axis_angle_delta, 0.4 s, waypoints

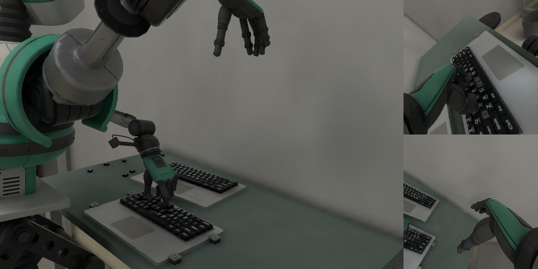R 418 -265 454, 0 0 -100, 100 0 0, 96, tips 15 -12 123, 21 106 124, 4 106 125, -13 107 122, -28 104 102. L 348 -59 25, -6 2 -100, 2 100 2, 18, tips 17 -23 107, 17 -69 107, 6 -43 71, -10 -41 63, -21 -40 57. Base. Camera -252 -855 500, 67 69 -26, 72 -69 2

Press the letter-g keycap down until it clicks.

right position: 0.0 0.0 0.0
left position: 0.0 1.5 0.0; rotation: 0.99 0.16 -0.01 2.5; gripper: 2.9; thumb: -0.1 0.7 0.0; index: -0.1 -0.9 0.1; middle: 0.0 0.0 0.3; ring: 0.0 0.1 0.2; little: 0.0 0.1 0.2
base: 0.0 0.0 0.0
